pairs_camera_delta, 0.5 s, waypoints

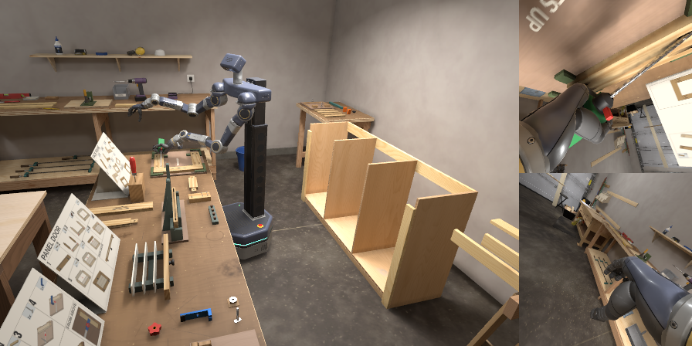R -974 -433 2498, -40 82 41, -88 -47 7, 76, tips 15 1 125, 21 92 125, 4 92 126, -13 93 122, -27 91 108. L -748 -173 2274, -94 -3 -33, 24 -75 -61, 0, tips 16 -36 119, 19 -50 123, 5 -43 120, -12 -48 119, -30 -61 109. Base. Camera 924, 3 -91 -42

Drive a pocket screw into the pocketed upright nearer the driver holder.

R: position x=+0 y=+1 z=-3 rotation rx=+0.2 ry=+0.0 rz=+0.0 grip=+1 thumb thumb_x=+0 thumb_y=+0 thumb_z=+0 index index_x=+0 index_y=+0 index_z=+0 middle middle_x=+0 middle_y=+0 middle_z=+0 ring ring_x=+0 ring_y=+0 ring_z=+0 little little_x=-1 little_y=+3 little_z=-1 | L: position x=+2 y=+19 z=-13 rotation rx=-0.6 ry=+1.0 rz=-1.0 thumb thumb_x=+4 thumb_y=-25 thumb_z=-11 index index_x=+0 index_y=+16 index_z=-7 middle middle_x=+0 middle_y=+0 middle_z=+0 ring ring_x=+0 ring_y=+0 ring_z=+0 little little_x=+2 little_y=+1 little_z=+0 | base forward=+0 left=+0 turn_left=+0.0
